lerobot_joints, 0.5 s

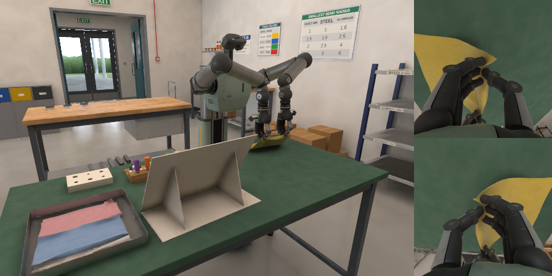R joints 115 18 -112 118 -68 9 12, 451 -49 104, 10 0 -99, -99 6 -10, 0, tips 0 -7 143, 23 4 144, 0 11 147, -23 4 145. L joints 119 27 -119 120 -64 9 -4, 468 116 101, 10 -1 -100, 99 -7 10, 0, tips 0 6 143, 23 -4 144, 0 -11 147, -23 -4 144. Torso joints 685. Base. Camera 1424 -1100 537, -79 54 -30, 56 83 0
{"right_j1.pos": 114.9, "right_j2.pos": 17.8, "right_j3.pos": -111.9, "right_j4.pos": 117.8, "right_j5.pos": -67.7, "right_j6.pos": 8.6, "right_j7.pos": 11.8, "right_grip.pos": 0, "right_thumb_x.pos": 0.0, "right_thumb_y.pos": -6.6, "right_thumb_z.pos": 143.5, "right_index_x.pos": 23.0, "right_index_y.pos": 4.3, "right_index_z.pos": 144.4, "right_middle_x.pos": 0.0, "right_middle_y.pos": 10.9, "right_middle_z.pos": 147.4, "right_ring_x.pos": -23.0, "right_ring_y.pos": 3.9, "right_ring_z.pos": 144.6, "left_j1.pos": 118.8, "left_j2.pos": 27.0, "left_j3.pos": -119.5, "left_j4.pos": 120.2, "left_j5.pos": -63.7, "left_j6.pos": 8.6, "left_j7.pos": -4.0, "left_grip.pos": 0, "left_thumb_x.pos": 0.0, "left_thumb_y.pos": 6.4, "left_thumb_z.pos": 143.4, "left_index_x.pos": 23.0, "left_index_y.pos": -4.2, "left_index_z.pos": 144.5, "left_middle_x.pos": 0.0, "left_middle_y.pos": -10.7, "left_middle_z.pos": 147.3, "left_ring_x.pos": -23.0, "left_ring_y.pos": -4.2, "left_ring_z.pos": 144.4, "t1.pos": 684.8, "forward.pos": 0.0, "left.pos": 0.0, "turn_left.pos": 0.0}

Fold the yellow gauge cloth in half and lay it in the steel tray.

{"right_j1.pos": 117.6, "right_j2.pos": 18.7, "right_j3.pos": -109.9, "right_j4.pos": 119.2, "right_j5.pos": -69.3, "right_j6.pos": 10.2, "right_j7.pos": 12.6, "right_grip.pos": 0, "right_thumb_x.pos": 0.0, "right_thumb_y.pos": -1.0, "right_thumb_z.pos": 141.0, "right_index_x.pos": 23.0, "right_index_y.pos": 4.1, "right_index_z.pos": 144.2, "right_middle_x.pos": 0.0, "right_middle_y.pos": 3.1, "right_middle_z.pos": 144.9, "right_ring_x.pos": -23.0, "right_ring_y.pos": 3.5, "right_ring_z.pos": 144.4, "left_j1.pos": 121.6, "left_j2.pos": 27.5, "left_j3.pos": -117.7, "left_j4.pos": 121.4, "left_j5.pos": -65.3, "left_j6.pos": 10.0, "left_j7.pos": -2.9, "left_grip.pos": 0, "left_thumb_x.pos": 0.0, "left_thumb_y.pos": 0.8, "left_thumb_z.pos": 141.0, "left_index_x.pos": 23.0, "left_index_y.pos": -4.4, "left_index_z.pos": 144.2, "left_middle_x.pos": 0.0, "left_middle_y.pos": -3.1, "left_middle_z.pos": 144.7, "left_ring_x.pos": -23.0, "left_ring_y.pos": -4.1, "left_ring_z.pos": 144.3, "t1.pos": 684.9, "forward.pos": 0.0, "left.pos": -0.2, "turn_left.pos": 0.0}
